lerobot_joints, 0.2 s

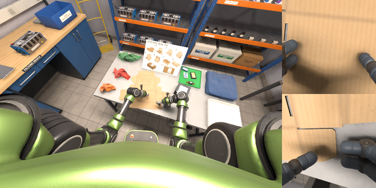R joints 12 -7 98 53 -100 84, 410 -173 23, 1 23 -97, 0 -97 -23, 29, tips 0 -24 129, 12 23 130, -12 23 130. L joints -21 -1 94 31 -62 96, 513 26 22, 38 4 -92, 1 -100 -4, 89, tips 0 53 146, 12 -53 147, -12 -53 146. Torso joints 707. Base. Camera 93 4 872, 45 3 -89, 6 -100 0
{"right_j1.pos": 12.4, "right_j2.pos": -6.7, "right_j3.pos": 98.4, "right_j4.pos": 52.8, "right_j5.pos": -100.5, "right_j6.pos": 83.8, "right_grip.pos": 23, "right_thumb_x.pos": 0.0, "right_thumb_y.pos": -23.7, "right_thumb_z.pos": 129.0, "right_index_x.pos": 11.5, "right_index_y.pos": 22.5, "right_index_z.pos": 130.4, "right_middle_x.pos": -11.5, "right_middle_y.pos": 22.5, "right_middle_z.pos": 130.4, "left_j1.pos": -21.0, "left_j2.pos": -1.4, "left_j3.pos": 94.0, "left_j4.pos": 31.5, "left_j5.pos": -62.2, "left_j6.pos": 95.8, "left_grip.pos": 71, "left_thumb_x.pos": 0.0, "left_thumb_y.pos": 53.4, "left_thumb_z.pos": 145.6, "left_index_x.pos": 11.5, "left_index_y.pos": -52.5, "left_index_z.pos": 146.8, "left_middle_x.pos": -11.5, "left_middle_y.pos": -53.4, "left_middle_z.pos": 146.4, "t1.pos": 706.6, "forward.pos": 0.0, "left.pos": 0.0, "turn_left.pos": 0.0}

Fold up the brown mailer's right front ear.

{"right_j1.pos": 11.9, "right_j2.pos": -6.2, "right_j3.pos": 95.3, "right_j4.pos": 52.5, "right_j5.pos": -98.6, "right_j6.pos": 82.1, "right_grip.pos": 23, "right_thumb_x.pos": 0.0, "right_thumb_y.pos": -23.9, "right_thumb_z.pos": 129.1, "right_index_x.pos": 11.5, "right_index_y.pos": 22.8, "right_index_z.pos": 130.5, "right_middle_x.pos": -11.5, "right_middle_y.pos": 22.8, "right_middle_z.pos": 130.5, "left_j1.pos": -21.0, "left_j2.pos": -1.2, "left_j3.pos": 91.7, "left_j4.pos": 31.9, "left_j5.pos": -60.9, "left_j6.pos": 94.9, "left_grip.pos": 72, "left_thumb_x.pos": 0.0, "left_thumb_y.pos": 56.1, "left_thumb_z.pos": 145.6, "left_index_x.pos": 11.5, "left_index_y.pos": -52.3, "left_index_z.pos": 146.5, "left_middle_x.pos": -11.5, "left_middle_y.pos": -52.3, "left_middle_z.pos": 146.5, "t1.pos": 705.8, "forward.pos": 0.0, "left.pos": 0.0, "turn_left.pos": 0.0}
